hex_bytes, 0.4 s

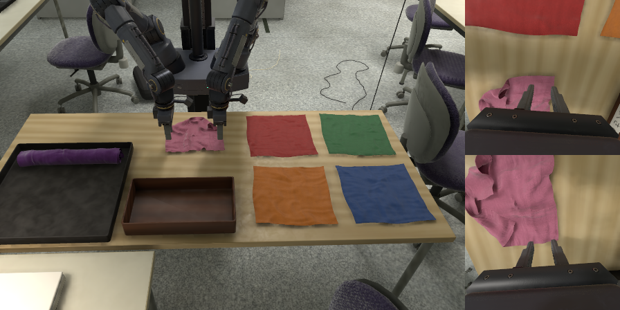R -230 860 1074, 0 100 0, 4 0 -100, 35. L -37 861 1079, 1 100 0, 3 0 -100, 34. Base. Camera 927, 1 67 74, 100 -1 0

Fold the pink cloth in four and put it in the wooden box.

7F28BB9C7800800800AF27D18279C5800800800B01800800800
